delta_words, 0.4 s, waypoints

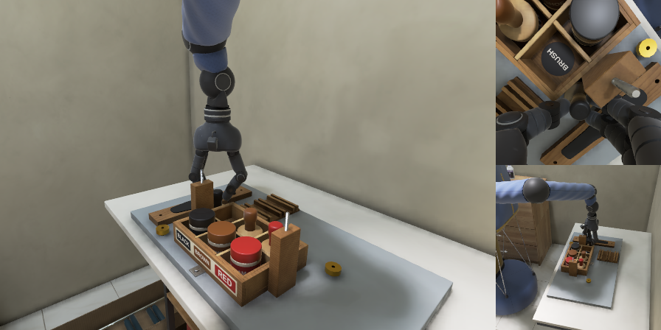R -66 282 636, 0 100 0, -99 0 11, 20, tips 0 -22 177, 15 20 179, -15 20 178. Base. Camera 376, 1 31 95, 100 -3 0

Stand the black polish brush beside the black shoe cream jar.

R right 1 up 38 away 5 tipaway 0 close 17t500507498i500496498m500496498 B499500500
